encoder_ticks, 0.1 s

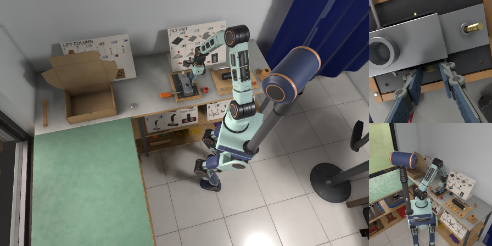R joints 57 36 12 114 1 29 -80, 367 -308 49, 12 6 -99, 52 -85 1, 31. Torso joints 358. Base. Camera 188 743 1392, 9 -47 -88, -96 -29 6
2692,2453,2182,3341,2061,2383,1141,31,358,0,0,2048

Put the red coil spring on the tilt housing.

2694,2449,2183,3340,2062,2388,1140,31,358,0,0,2048
